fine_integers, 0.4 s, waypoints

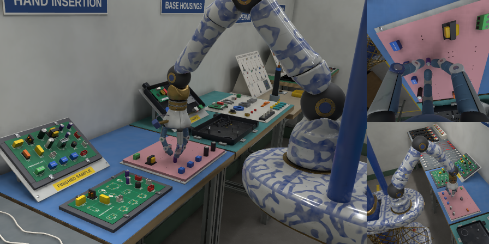R 471 97 38, 0 -1 -100, 82 -57 0, 17, tips 0 -17 147, 14 8 147, -14 8 147. Base. Camera -248 958 510, 60 -74 -31, -77 -64 5
47087,9705,3799,27825,14526,-101,1695,0,-1661,14678,1406,821,14712,-1433,828,14686,0,0,0

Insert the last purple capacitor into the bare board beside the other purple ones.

47087,9705,3399,27833,14488,-98,1712,0,-1668,14677,1475,775,14712,-1405,752,14686,-1,-5,-3
